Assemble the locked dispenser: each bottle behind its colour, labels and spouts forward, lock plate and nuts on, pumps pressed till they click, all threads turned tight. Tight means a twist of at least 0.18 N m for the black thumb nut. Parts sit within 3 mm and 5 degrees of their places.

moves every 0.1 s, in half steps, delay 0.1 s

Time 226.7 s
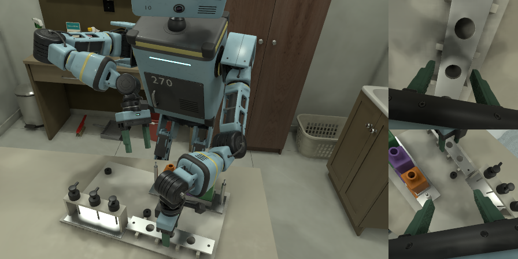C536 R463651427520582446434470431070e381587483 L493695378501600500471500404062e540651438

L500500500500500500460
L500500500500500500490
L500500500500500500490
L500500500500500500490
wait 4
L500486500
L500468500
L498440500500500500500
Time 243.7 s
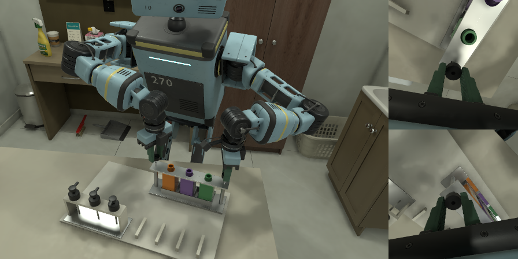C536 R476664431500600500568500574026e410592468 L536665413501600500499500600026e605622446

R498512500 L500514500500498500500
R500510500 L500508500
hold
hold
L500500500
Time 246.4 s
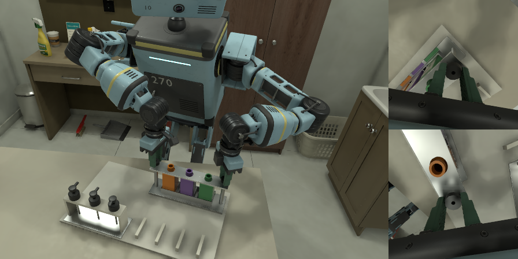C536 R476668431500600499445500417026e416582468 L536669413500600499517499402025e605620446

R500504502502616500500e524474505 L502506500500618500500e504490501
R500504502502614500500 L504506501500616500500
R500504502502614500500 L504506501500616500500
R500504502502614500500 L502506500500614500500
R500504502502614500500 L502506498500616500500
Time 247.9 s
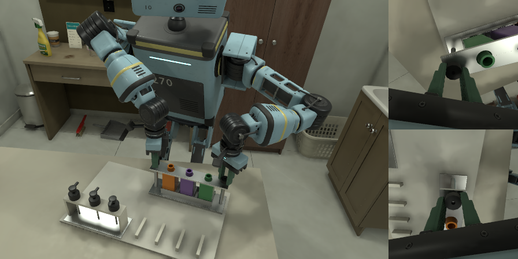C536 R476668431501600500501500600026e427569472 L536669413501600500432501573025e605617445

R502504502500406500507 L500506500500406500509
R498502500500390500500 L500502498500388500500
R500496498500388500500 L500496498498384500500
R502500500500390500500 L502500502500386500500
R500500500500390500500 L500502502500386500500e500498500
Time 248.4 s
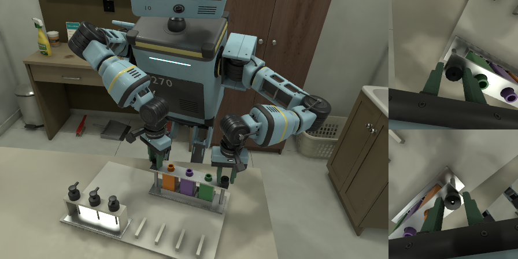C536 R476669431500600500424500566033e420577469 L536670413501600500400501493034e606618446

R500502500500390500500 L500502500500386500500
R498502500500390500500 L498500500500386500500
R500502500500390500500 L500500500500386500500
R500500500500390500500 L500500500500386500500
R500500500500390500500 L500500500500384500500
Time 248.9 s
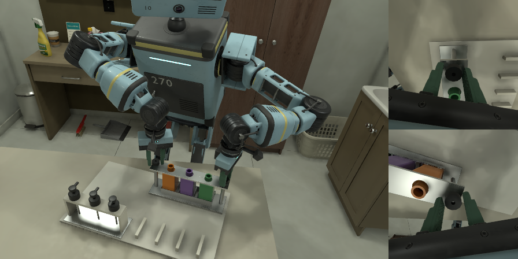C536 R476669432500600500405500468033e415584468 L536670413500600499458499409034e606619446

R500500500500392500500 L500500500500386500500e498500500
R500500500500390500500 L500500500500386500500
R500502500502390500500 L500500500500386500500
R500502500502390500500 L500502500502386500500
R500500498500390500500e496508499 L500500498500386500500
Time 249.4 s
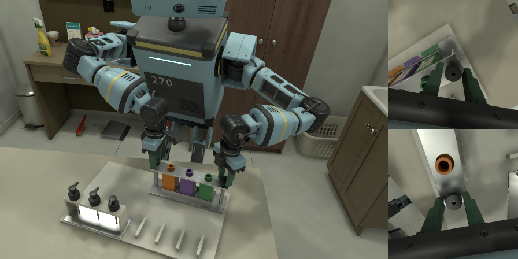C536 R476669432500600500479500402033e413589468 L536670413501600499560499420034e606620446

R500500500500390500500 L500500500500386500500e500500500
R500500500500390500500 L500500502500386500500
R500500500500390500500 L500500500500386500500
R500502500500390500500 L500502500500386500500
R500500500500390500500 L500500500500386500500
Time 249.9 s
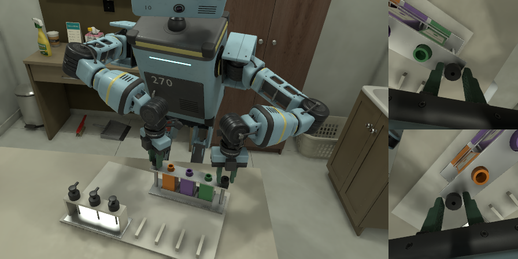C536 R476669431500600499573499432033e411592467 L536670413501600499599499515034e605621446

R500500500502390500500 L500500500500386500500e500500500
R500500500502390500500 L500500500500386500500
R500500500500390500500 L500500500500384500500
R500502500500390500500 L500502500500386500500
R500502500500398500500 L500500500500394500500
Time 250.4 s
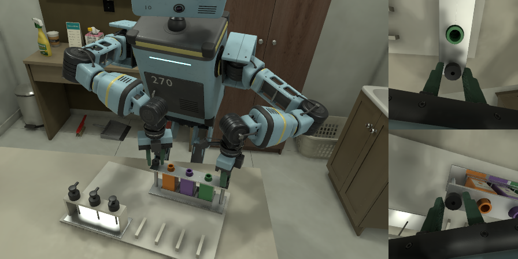C536 R476669431501600499596500529033e409596467 L536670413501600500534500594034e605623446

R500500500500436500500e500498500 L500500500500434500500
R500500500500476500500 L500500500500476500500
hold
R500500500
R500500500500510500466 L500500500500508500466
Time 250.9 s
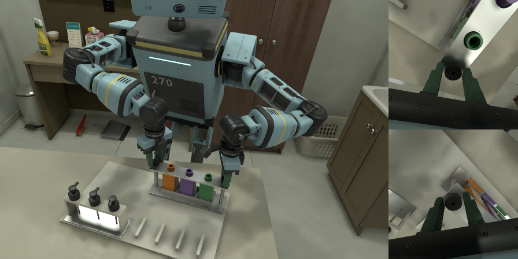C536 R476669431501600500577500563033e409597467 L536670413501600500494500600034e604624446

R502498500500548500500 L500498500498548502500e504490501
R502498500500590500500 L500498500498592502500
R502496498500610500500 L500498500500612500500
R500496498500614500500 L500498500500614500500
R500496498500616500500e504484501 L500498500500614502500
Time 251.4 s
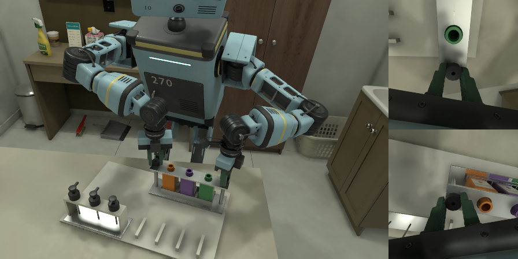C536 R476669431500600500600500502026e410596467 L536670413501600500557500582025e605623446

R500496498500616500500 L500498500500614500500e502488498
R500496500500614500500 L500498502500614500500
R500496500500614500500 L502498502500614500500
R500496500500614500500e506482501 L502498502500614500500
R500498500500614500500 L502498502500616500500
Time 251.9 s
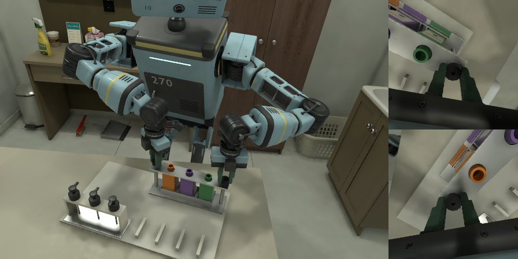C536 R476669431501600500549500413026e411593467 L536670413501600499599499489025e605621446

R500498500500614500500 L502498502500614500500
R500498500500616500500 L502498500500616500500
R500498500500616500500e510478502 L502498500500616500500e502490498
R500498500500614500500 L502498500500614500500
R500498500500612500500 L502498500500612500500
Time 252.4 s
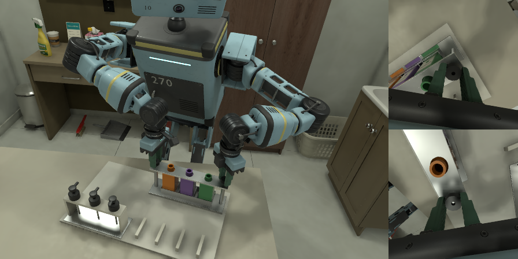C536 R476669431501600500446500416026e413588468 L536670413501600499537499407025e605620446

R500498500500614500500 L504498501500614500500
R500498502500616500500e514476503 L504498501500614500500
R500498502500614500500 L502498500500614500500
R502498502502614500500 L502498500500614500500
R502498502502614500500 L502498498500614500500e500492498
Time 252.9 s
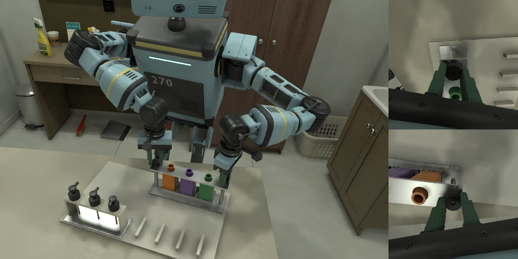C536 R476669431500600499400500507026e416583468 L536670413500600499436500423025e605619446

R502498502500612500500e520474504 L502498498500614498500
R502498502500612500500 L502498498500614500500
R502498502500616500500 L502498498500614500500
R502498502500614500500 L502498498500612500500
R502498502500614500500e525470509 L502498498500616500500
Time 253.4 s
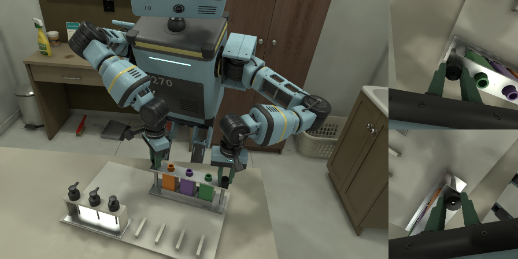C536 R476669431500600499458501591026e421576469 L536670413500600500402501519025e606618446

R502498502500608500500 L500498498498608500500
R502498500500566500500 L500498498498566500500
R502498500500524500500
hold
L500498500500500500500
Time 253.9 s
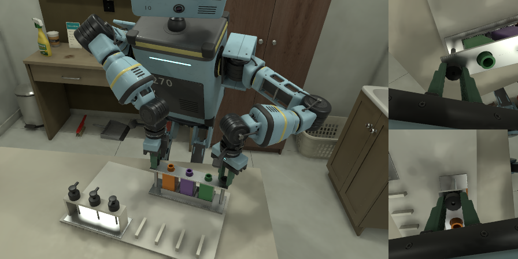C536 R476669431500600499520501598026e426572471 L536670413501600500431501573025e606618446

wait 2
R502498500500450498510 L500498500500452500510e500494498
R502498500500402498508 L500498500500404500509
R498500502500386500500 L500500500500388500500
R498500500500386500500 L500500500500388500500
R500500500500386500500 L500500500500386500500
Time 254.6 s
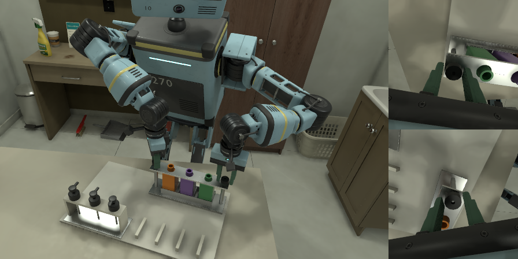C536 R476669431501600499463501593034e421576470 L536669413501600499403501525034e606618446

R500500498500386500500e487520495 L500500500500384500500
R500500500500386500500 L500500500500386500500e498498500
R500500500498386500500 L500500500500386500500
R500500500498384500500 L500500500500386500500
R500502500500384500500 L500504502502386500500
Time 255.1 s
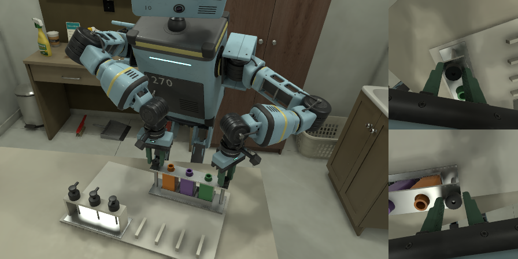C536 R476669431501600499401501512034e416581469 L536669413500600499432500427034e606618446

R500500500500386500500 L500500500500386500500
R500500500500386500500 L500498500500386500500
R500500500500386500500 L500500500500386500500e500498500
R500500500500384500500 L500500500500384500500
R500500500500384500500 L500500498500386500500
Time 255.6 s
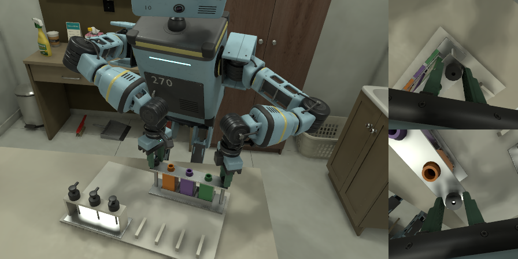C536 R476669431501600500443500418034e413588468 L536670413500600499532499405034e605620446

R500500500500386500500 L500500500502388500500
R500498500498386500500e496508499 L500500500502386500500
R500500500500386500500 L500500500500386500500
R500500500500386500500 L500500500500386500500
R500500500500386500500 L500500500500386500500e500500500
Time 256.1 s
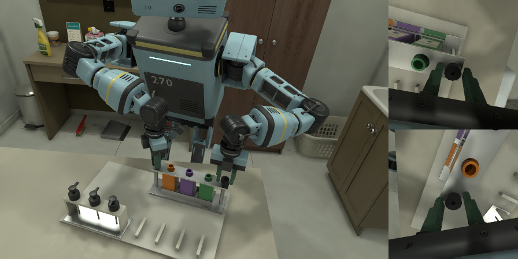C536 R476669431500600500546499411034e411592467 L536670413500600500599500483034e605621446

R500500500500384500500 L500500500500386500500
R500500500500386500500 L500500500500386500500
R500500500500386500500 L500500500500386500500
R500500500500384500500e498504500 L500500500500386500500
R500502500500384500500 L500498500500386500500e500500500
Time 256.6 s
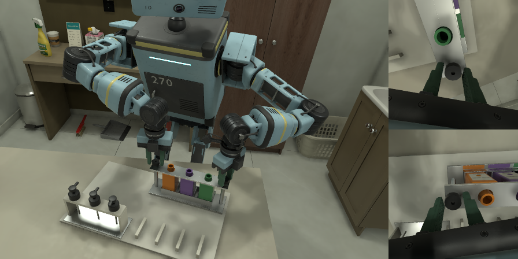C536 R476669431501600500600499499034e410596467 L536670413500600499562500579034e605623446

R500500500500394500500 L500500500500394500500
R500498500500434500500 L500500500500434500500
R500502500500476500500 L500502502500476500500
hold
R500500500
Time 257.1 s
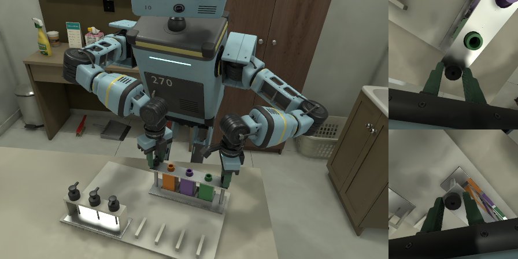C536 R476669431501600500575500566034e410597467 L536670413501600499494501600034e605623447

R500498500500508500466 L500500498500510500466
R498498500500548502500 L500500498500548500500
R498498500500590502500 L498500500500590500500
R500498500500610500500 L498500500500610500500
R500498500500616500500e504486501 L500500500500616500500e501490496
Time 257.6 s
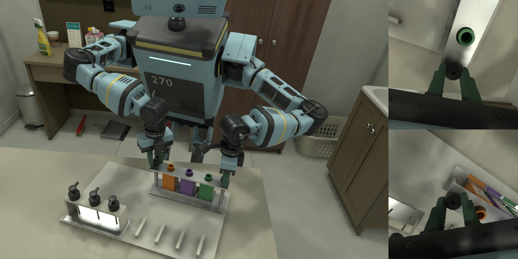C536 R476669431500600500593500537026e410597467 L536670413501600499528501596025e605623447

R500498500500614500500 L500500500500614500500
R500498500500614500500 L500500500500614500500
R500500502500616500500 L500500500500616500500
R500500502500614500500e506484501 L500500500500614500500
R500500500500614500500 L500500500500614500500
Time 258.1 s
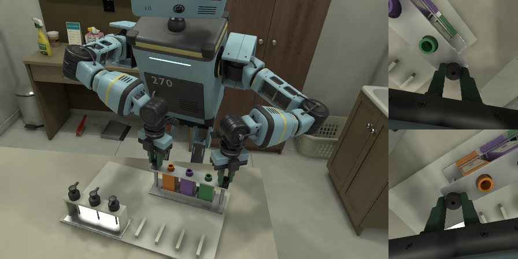C536 R476669431500600500577500436026e410594467 L536670413500600500598500521025e605622446

R500500500500614500500 L502500500500614500500
R500500500500614500500 L502500500500614500500e502492498
R500500500500614500500e506482501 L502500500500614500500
R500500500500614500500 L502500500500614500500
R500500500502616500500 L502500500500616500500
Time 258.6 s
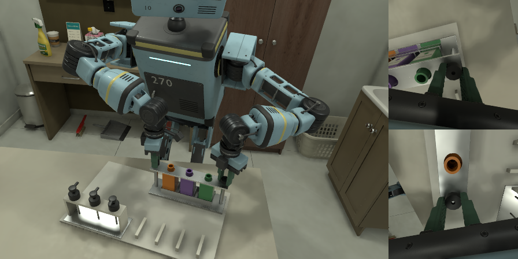C536 R476669431501600500481500402026e412590468 L536670413500600500565499424025e605620446

R500500500502614500500e510480502 L502500500500614500500
R500500500500614500500 L502500498500614500500
R500500500500614500500 L502500498500614500500
R500500500500614500500 L502500498500614500500e504490501
R500500500500614500500 L502500498500614500500
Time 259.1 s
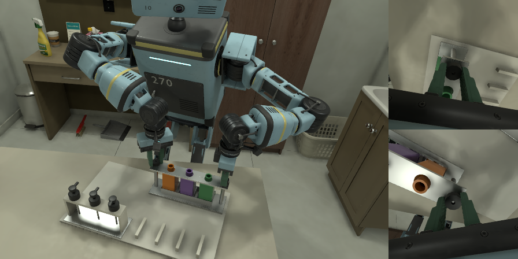C536 R476669431501600499404500471026e414585468 L536670413501600500464500407025e605620446

R500500500500614500500e518474504 L502500498500614500500
R500500500500614500500 L502500498500612500500
R500500500500614498500 L503500496500614500500
R500500500500614498500 L503500496500614500500
R500500500500614500500e525470507 L501500496500614500500e502492500
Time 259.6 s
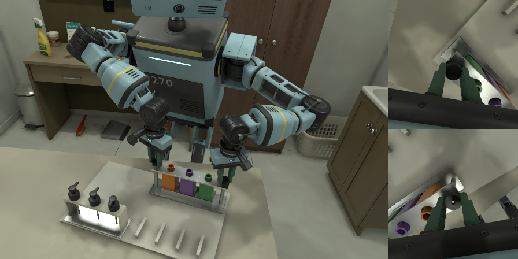C536 R476669431500600499429501570026e419578469 L536670413501600500401501487025e605618446

R500500502500614500500 L501500496500616500500
R500500502500606500500 L500500498500606500500
R500500502500568500500 L500500498500566500500
L500500498500524500500
hold
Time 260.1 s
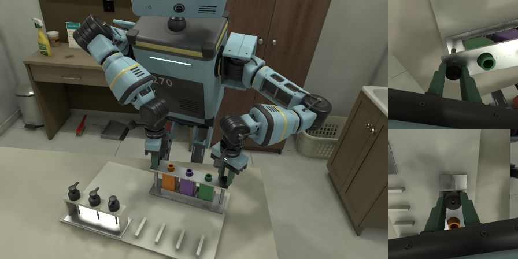C536 R476669431500600499513501599026e425572471 L536670413501600499430501571025e606617446

L500500498500500500500
hold
R500500502500492500510 L500500498500492500510
R500500502500452500508 L500500498500452500509
R500500500500408500500 L498500498500408500500
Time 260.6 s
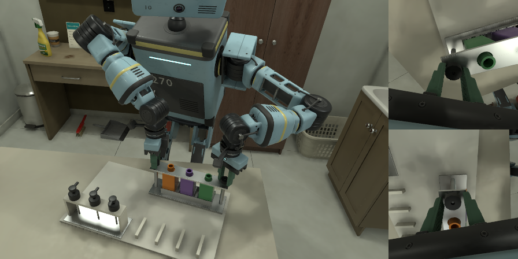C536 R476669431500600499508501600035e425572471 L536670413501600499427501568034e606617446

R500500498500390500500 L498500500500388500500e500500498
R500500498500386500500 L500500500500386500500
R500500500500384500500 L502500500500386500500
R500498500498384500500 L500500500500384500500
R500500500500386500500 L500500500500384500500
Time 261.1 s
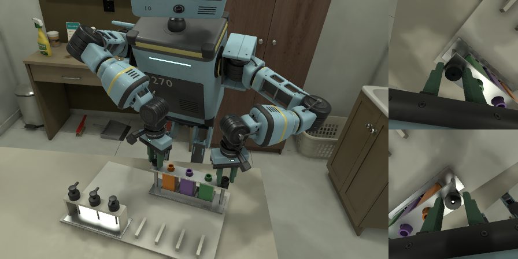C536 R476669431500600500418501558034e418579469 L536670413501600499404501472034e606618446

R500500500500388500500e488520498 L500500500500386500500e500500500
R500500500500386500500 L500500500500386500500
R500500500500386500500 L500500500500386500500
R500500500500386500500 L500502500500386500500
R500502500500386498500 L500500500500386500500
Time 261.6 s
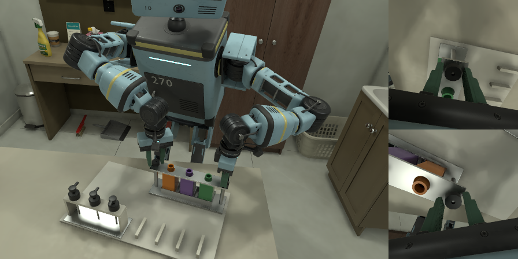C536 R476669431500600500410500456034e414585468 L536670413501600500479500402034e605619446

R500502500500384500500e492516498 L500500500500386500500e500500500
R500500500500386500500 L500500500500386500500
R500498500500386500500 L500498500500384500500
R500500500500386500500 L500500500500386500500
R500500500500384500500 L500500500500386500500
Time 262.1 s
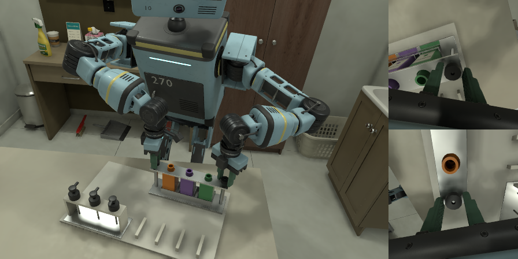C536 R476669431500600500496500400034e412590467 L536670413501600499576499435034e605620446

R500500500500386500500e498510500 L500500500500386500500e500500500
R500502500500386500500 L500500500500386500500
R500500500500386500500 L500500500500386500500
R500500500500386500500 L500502500500386500500
R500500500500386500500 L500500500500386500500
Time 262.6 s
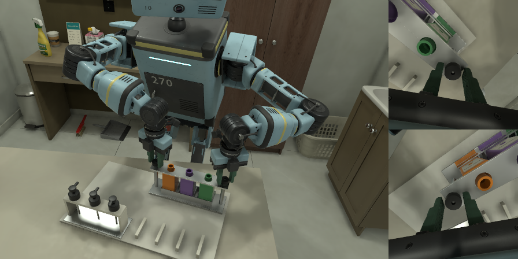C536 R476669431500600500586500449034e410594467 L536670413501600500593499536034e605622446

R500500500500386500500e500506500 L500500500500386502500e502500500
R500500500500386500500 L500500500500386502500
R500500500500386500500 L500500500500386500500
R500500500500394500500 L500500502500394500500
R500500500500432500500 L498500500500434500500
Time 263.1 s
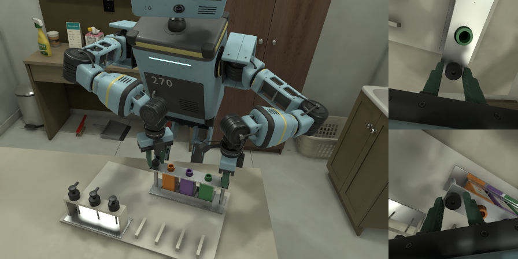C536 R476669431500600500586500551034e409597467 L536670413500600500514500599034e605623446

R500500500 L500500500500476500500
hold
hold
R500500498500548500466 L500500500500548500466
R500500498500596500500e506488499 L500500500500596500500e500490498
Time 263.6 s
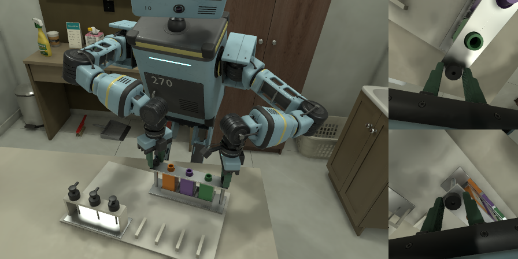C536 R476669431500600500577500563034e409598467 L536670413500600499498501600033e605624446

R500500498500614500500 L500500500500614500500
R500500500500612500500 L500500500500614500500
R500500500500614500500 L500500500500614500500
R500500500500614500500e506486499 L500500500500614500500
R500500500500616500500 L500500500500616500500
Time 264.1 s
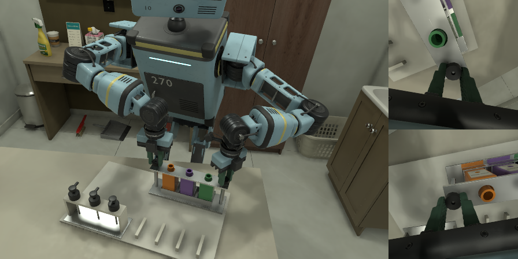C536 R476669431500600500593500464025e410596467 L536670413500600500586500551025e605622446

R500500500500614500500 L500500500500614500500e504492501
R500500500502614500500 L500500500500614500500
R500500500502614500500 L500500500500614500500
R500500500500614500500e508484500 L502500500500614500500
R500502500502614500500 L502500500500614500500
